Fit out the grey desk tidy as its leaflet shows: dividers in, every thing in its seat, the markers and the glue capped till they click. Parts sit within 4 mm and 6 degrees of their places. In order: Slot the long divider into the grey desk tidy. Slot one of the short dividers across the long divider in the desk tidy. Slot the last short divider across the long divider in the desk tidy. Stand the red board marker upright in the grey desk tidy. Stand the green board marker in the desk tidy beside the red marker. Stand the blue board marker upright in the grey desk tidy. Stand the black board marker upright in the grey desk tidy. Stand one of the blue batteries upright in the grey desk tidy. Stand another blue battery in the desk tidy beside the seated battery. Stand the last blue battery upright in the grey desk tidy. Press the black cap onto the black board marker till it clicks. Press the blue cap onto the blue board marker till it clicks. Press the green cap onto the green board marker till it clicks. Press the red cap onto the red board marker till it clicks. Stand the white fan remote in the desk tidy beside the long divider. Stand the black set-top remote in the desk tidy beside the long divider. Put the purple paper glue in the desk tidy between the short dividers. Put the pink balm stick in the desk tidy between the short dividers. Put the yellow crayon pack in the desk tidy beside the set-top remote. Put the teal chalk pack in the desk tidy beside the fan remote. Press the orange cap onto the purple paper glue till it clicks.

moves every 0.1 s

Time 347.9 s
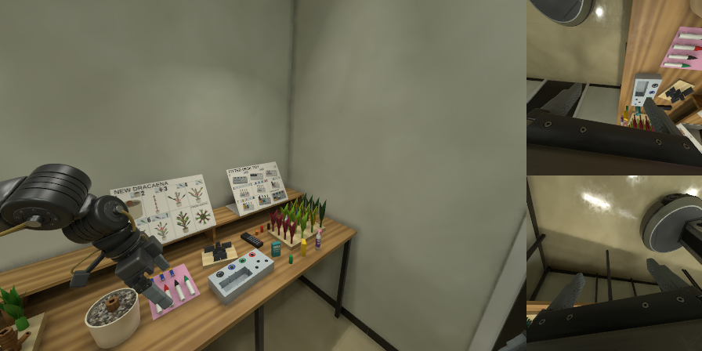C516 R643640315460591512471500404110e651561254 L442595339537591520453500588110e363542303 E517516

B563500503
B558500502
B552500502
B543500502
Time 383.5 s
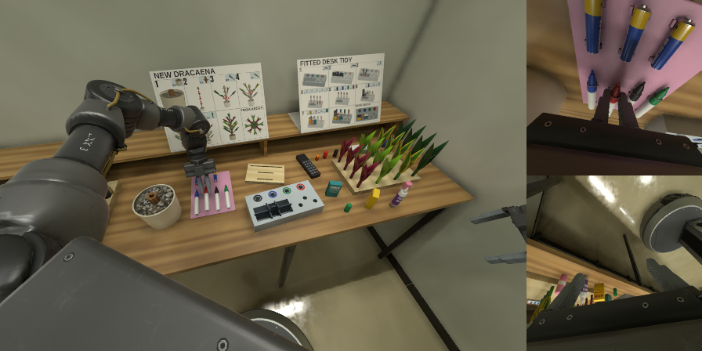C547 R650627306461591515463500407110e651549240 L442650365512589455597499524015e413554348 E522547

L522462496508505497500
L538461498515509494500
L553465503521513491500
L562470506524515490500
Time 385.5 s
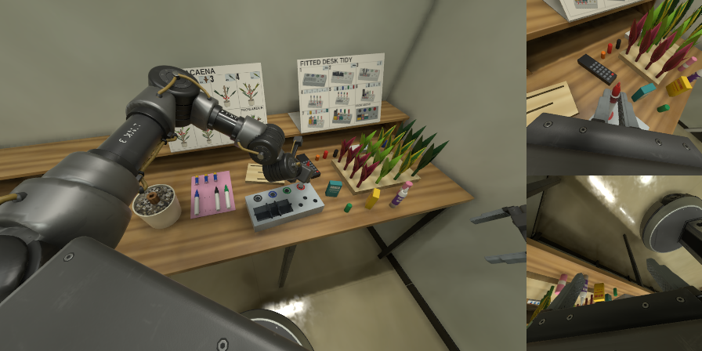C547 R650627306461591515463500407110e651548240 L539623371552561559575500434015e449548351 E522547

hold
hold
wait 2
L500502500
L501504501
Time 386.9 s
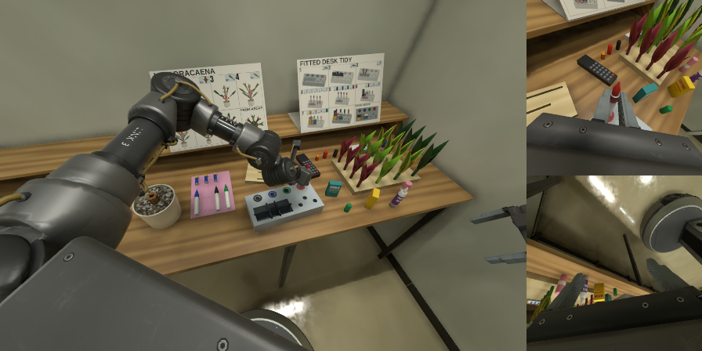C547 R650627306461591515463500407110e651548241 L539626371554558561575500434015e448551352 E522547

L497501496504500496500
L497502496504500496500
L497503496504500496500
L498503496503501497500
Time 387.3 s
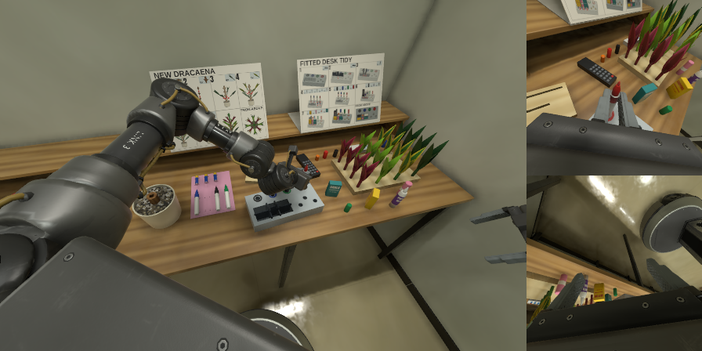C547 R650627306461591515463500407110e651548241 L538627370557551565575500434015e446554352 E522547

L498503497503501497500
L497503497503500497500e495509500
L497504498e493512500
L498504499e493511500
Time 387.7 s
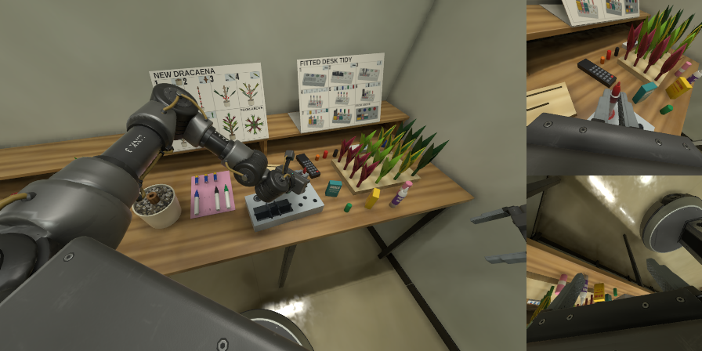C547 R650627306461591515463500407110e651548241 L537628369558547566575500434015e444558352 E522547

L500505500
L500505500
L500505500
L500505500
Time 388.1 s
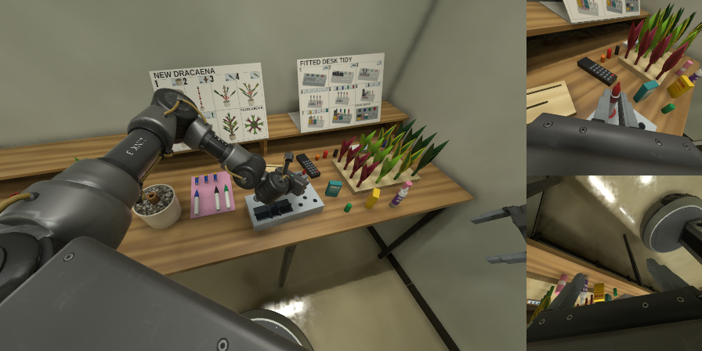C547 R650627306461591515463500407110e651548241 L537630369558547566575500434015e443560352 E522547

L500505500e501508499
L500505500e497511499
L500505500e496511499
L500505499e497511499
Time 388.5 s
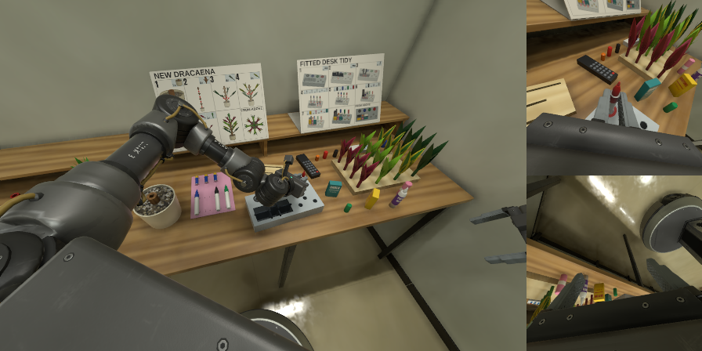C547 R650627306461591515463500407110e651549241 L537632369558547566575500434015e443564351 E522547

L500504500
L499504500
hold
hold
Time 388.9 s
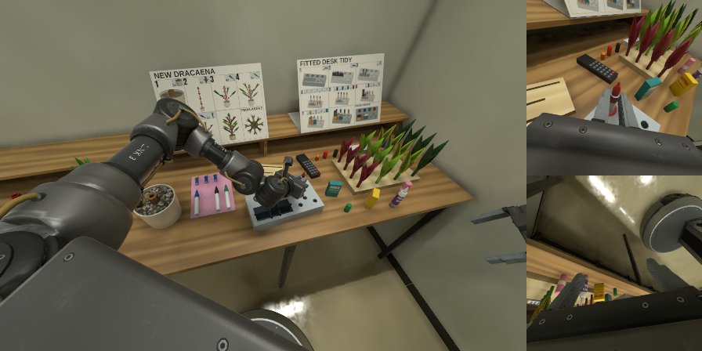C547 R650627306461591515463500407110e651549241 L537633369559546567575500434015e442565351 E522547

L500503500
hold
L500500500500500500500 B500500500
hold
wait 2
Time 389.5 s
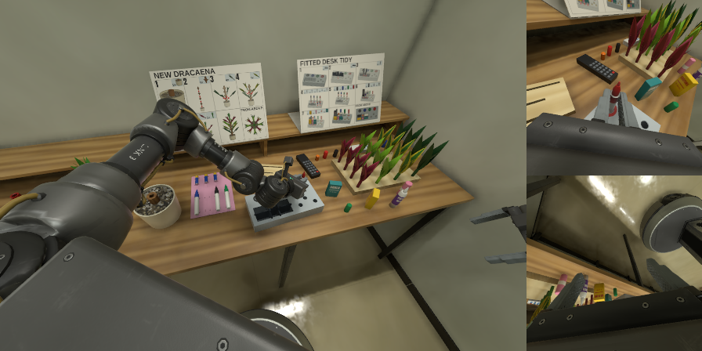C547 R650627306461591515463500407110e651548241 L537633369559546567575500434015e442565351 E522547

hold
L500500500500500500511
hold
hold
hold
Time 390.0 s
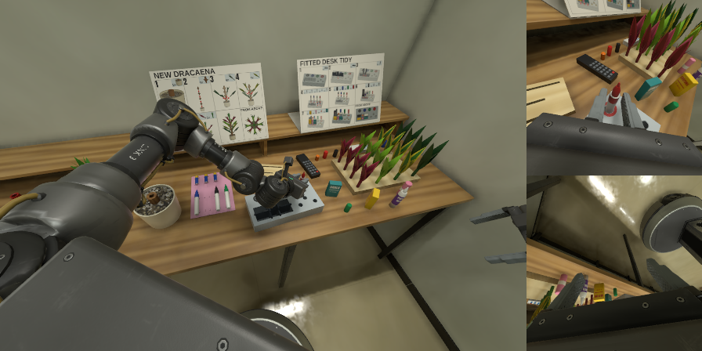C547 R650627306461591515463500407110e651548241 L537633369559546567575500434026e442565351 E522547

L496496496
L489489488
L484481485498500501500
L483476490494499500500
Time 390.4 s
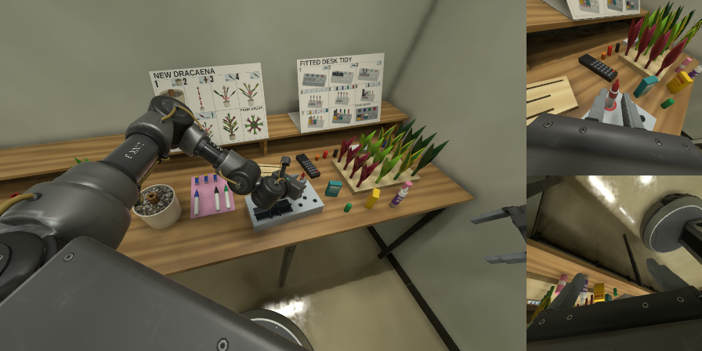C547 R650627306461591515463500407110e651548241 L533630365558547566575500434026e438563351 E522547

L479478499489498500500e474481500
L469490505481495501500e473477500
L460503507476493504500e474475498
L454512508472490506500e475476498
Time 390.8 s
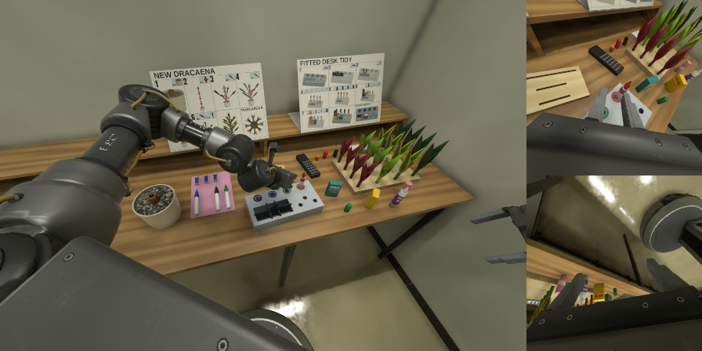C547 R650627306461591515463500407110e651548241 L522625366555562557578486440026e427555351 E522547

L453514508470488507500e478476497
L453515507470487508500e480480496
L455514505471487509503e484484496
L456513504471487509500e486488496
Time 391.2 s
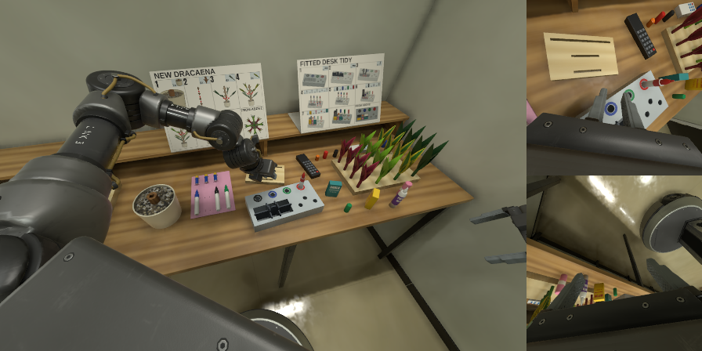C547 R650627306461591515463500407110e651549241 L504631368540585535589474462026e419548349 E522547

L456512503471487509500e487491496
L456511502471486509500
L456510502472486509500
L457509501472487509500
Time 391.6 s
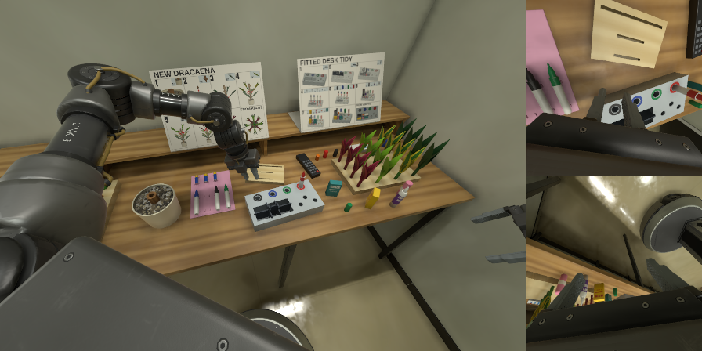C547 R650626306461591516463500407110e651548241 L486634369525597504596476490029e414545348 E522547

L457510500472487510500
L457509500472487510500
L459512499474487510500
L463518499476488509500
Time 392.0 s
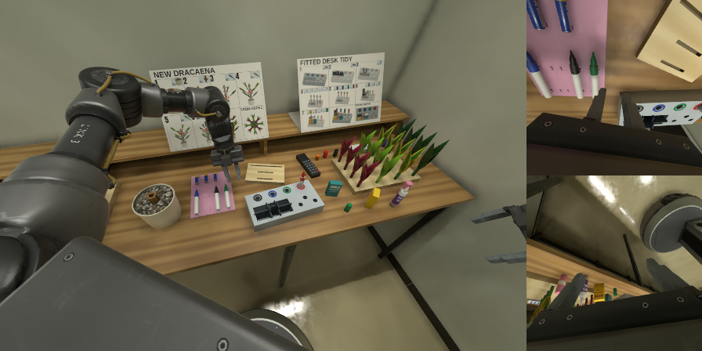C547 R650626306461591515463500407110e651548241 L471638370516595475598487512029e418548349 E522547

L471523500481491507500
L482524501488494505500
L492519501
L498510500499499501500
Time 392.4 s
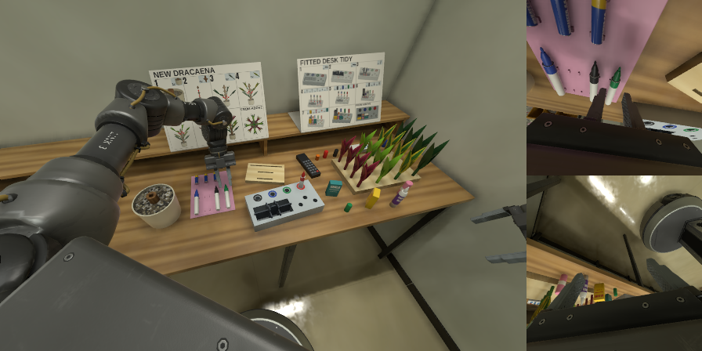C547 R650627306461591515463500407110e651548240 L461646369512588455597500525029e428555351 E522547

hold
hold
hold
L500506500500501500500
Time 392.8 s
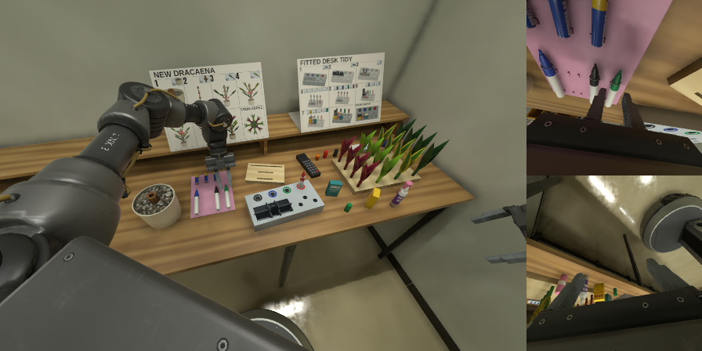C547 R650626306461591515463500407110e651548241 L461648369512588455597500526029e428556351 E522547

L500513500
L500516500500501500500
L500514500500501500500
L500508500
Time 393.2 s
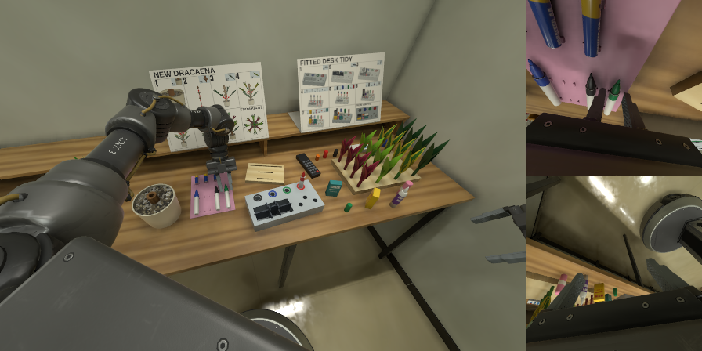C547 R650627306461591515463500407110e651548240 L461654369511588454597500524029e430559351 E522547

L500504500500501500471
hold
hold
hold
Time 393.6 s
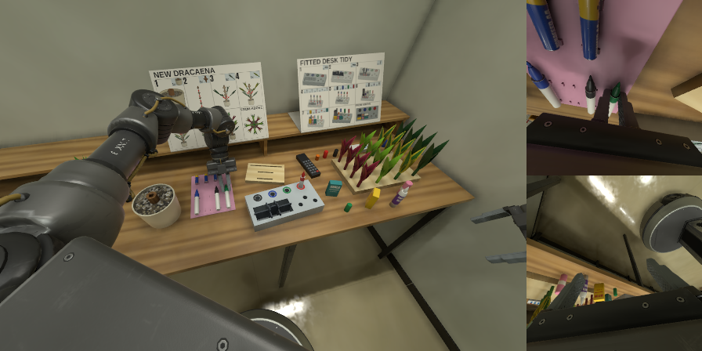C547 R650627306461591515463500407110e651548241 L461654370511588454597500523015e431560351 E522547

L500498500
L500492500
L501483499501500500500
L507470497504503497500
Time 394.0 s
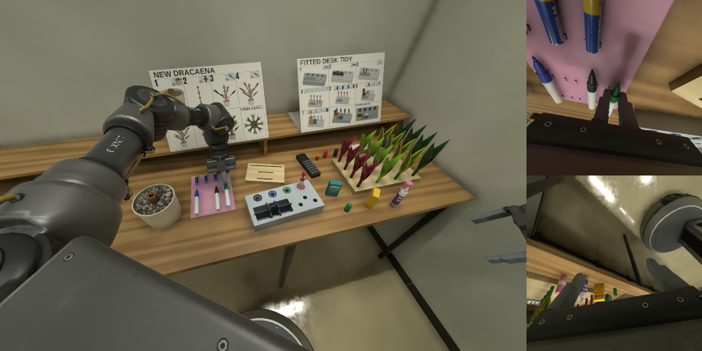C547 R650627306461591515463500407110e651548240 L461651369511588455597500524015e430558351 E522547

L514460495508507494500e471467497
L524459495513513490500
L532464497518518487500
L537471499520521485500
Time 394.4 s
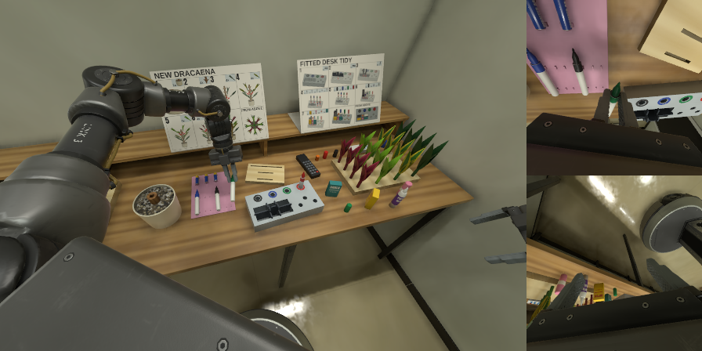C547 R650627306461591515463500407110e651549241 L471635368517594471599483502015e419547349 E522547

L538474500521521485500
L538477500522521485500
L538479499522520485500
L538481499522520486500
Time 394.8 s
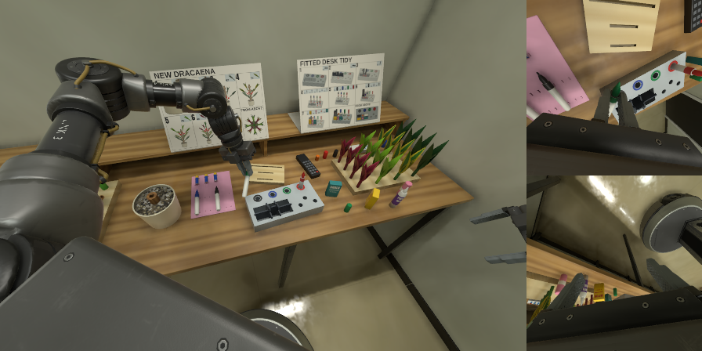C547 R650627306461591515463500407110e651548241 L485627368529595491591470470015e412542347 E522547

L539483499522520486500
L539484499523520486500e495499498
L539486499523520487500
L538487498524520487500
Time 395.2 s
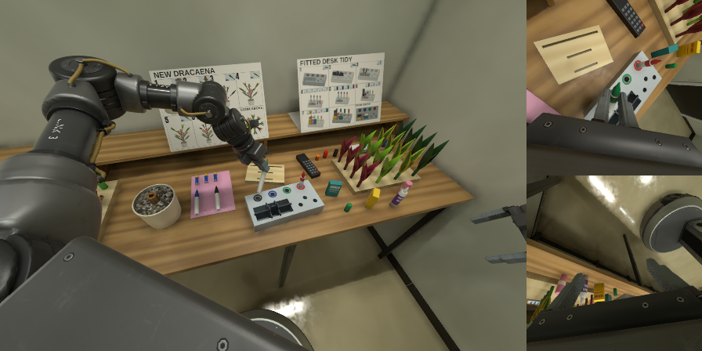C547 R650627306461591515463500407110e651548241 L503619368548587512569471433015e411541346 E522547

L539488497524520487500
L538491496524519487500
L538493495523519488500
L534500495522517489500
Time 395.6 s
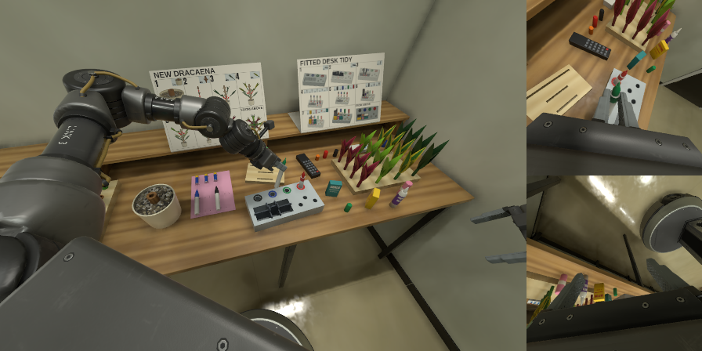C547 R650627306461591515463500407110e651548241 L518616366566571523544488411015e412547347 E522547

Re501500500 L529508495519515490500e505526502
L519517496513510493500
L510521498507505496500
L503516500503502499500
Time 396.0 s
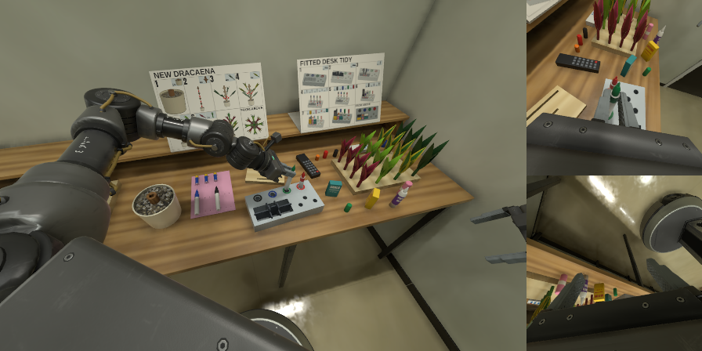C547 R650627306461591515463500407110e651548240 L525622365575562525532500405015e413557348 E522547

L501507500
hold
hold
hold
L500501500
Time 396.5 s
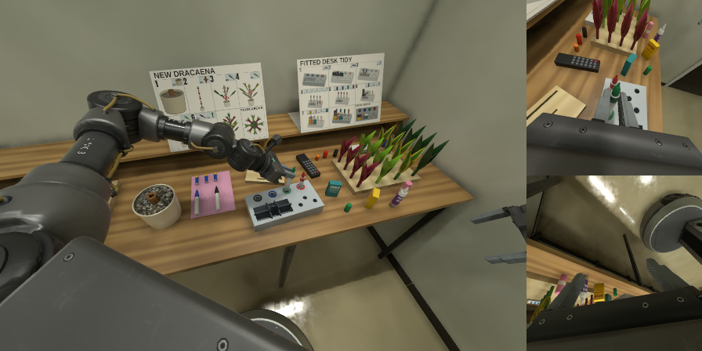C547 R650627306461591515463500407110e651548241 L525623365575562525532500405015e414558348 E522547

L500503500
L501504500
L502504500
L502502500
